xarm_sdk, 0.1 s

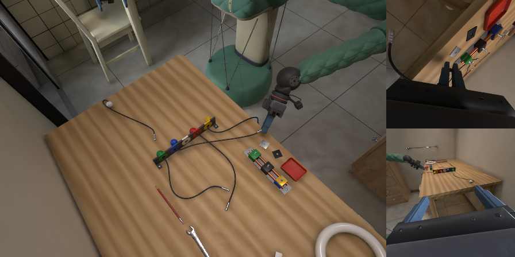R 680 -246 948, 35 92 -16, 93 -32 18, 110. L 618 662 787, 72 18 -67, 52 50 69, 8. Camera 1080 892 1642, -27 -43 -86, -74 66 -10
right.set_servo_cartesian([680.3, -246.2, 948.4, 130.5, -76.1, 119.8])
right.set_gripper_position(850)
left.set_servo_cartesian([617.9, 662.3, 787.4, 134.1, 15.1, 118.5])
left.set_gripper_position(59)

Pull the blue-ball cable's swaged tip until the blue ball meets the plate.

right.set_servo_cartesian([680.3, -246.2, 948.3, 130.5, -76.1, 119.8])
left.set_servo_cartesian([624.8, 660.0, 780.5, 134.3, 15.0, 118.7])
left.set_gripper_position(0)
